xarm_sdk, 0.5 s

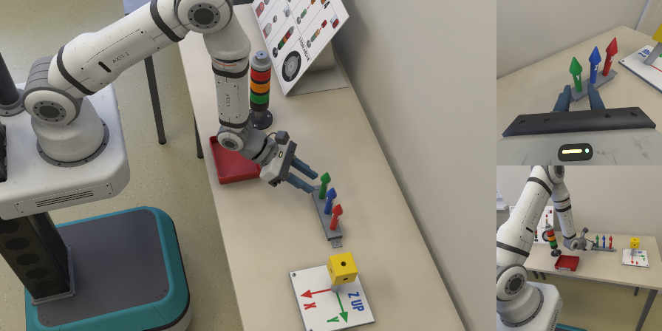R 584 -198 74, 72 -46 -52, -54 -84 0, 32. Camera 223 -891 1184, 17 56 -81, 96 -26 2
arm.set_servo_cartesian([584.1, -198.4, 74.3, -179.7, -58.4, -32.7])
arm.set_gripper_position(245)

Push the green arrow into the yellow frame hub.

arm.set_servo_cartesian([595.5, -203.4, 69.7, -179.5, -58.4, -33.0])
